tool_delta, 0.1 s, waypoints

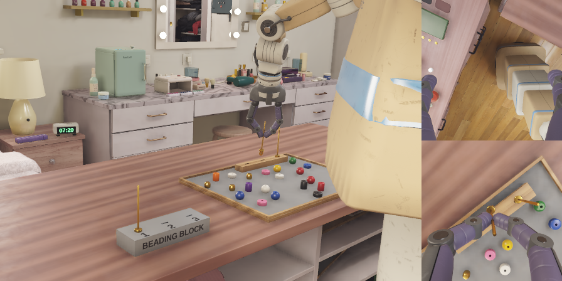R 154 313 1327, -1 96 27, 100 0 1, 0, tips 0 -7 146, 0 8 146. L -258 103 444, 0 100 0, 35 0 94, 126, tips 0 75 146, 0 -74 147. Base. Camera 410, 1 25 97, 100 -4 0

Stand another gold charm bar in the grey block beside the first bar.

R446471471499500500501t500506498i500491496 L500500500500500500500 B500500501
